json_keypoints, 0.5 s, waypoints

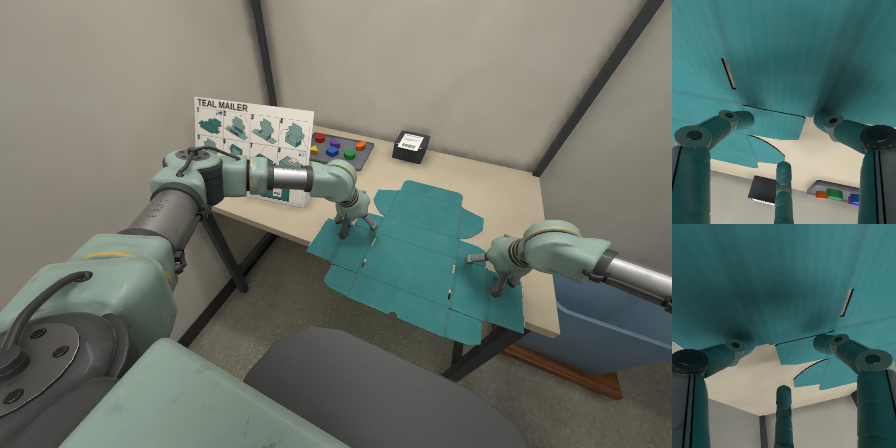R 619 -164 34, 48 12 -87, 53 75 39, 69, tips 0 -42 146, 37 21 147, -37 21 147. L 629 196 34, 47 -14 -87, -49 78 -39, 70, tips 0 43 146, 37 -22 147, -37 -22 147. Base. Camera 97 34 593, 62 29 -73, 42 -91 0
{"right": {"points": [562.1, -177.6, 138.5, 595.7, -197.1, 16.6, 643.0, -130.3, 51.4], "thumb": [0.0, -41.8, 146.4], "index": [37.1, 21.2, 146.9], "middle": [-37.3, 21.3, 146.8]}, "left": {"points": [573.1, 212.6, 138.4, 607.2, 231.2, 16.3, 651.6, 161.2, 51.1], "thumb": [0.0, 42.9, 146.5], "index": [37.2, -21.6, 146.7], "middle": [-37.2, -21.6, 146.7]}, "base": [0.0, 0.0, 0.000]}

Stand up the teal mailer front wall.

{"right": {"points": [565.3, -183.2, 154.5, 600.0, -195.5, 32.5, 643.4, -131.1, 68.3], "thumb": [0.0, -42.2, 147.3], "index": [33.1, 19.2, 145.9], "middle": [-33.3, 19.3, 145.8]}, "left": {"points": [568.4, 217.4, 151.5, 603.7, 233.1, 30.8, 641.5, 167.3, 60.9], "thumb": [0.0, 45.2, 146.4], "index": [28.2, -15.6, 146.7], "middle": [-27.2, -15.6, 146.7]}}
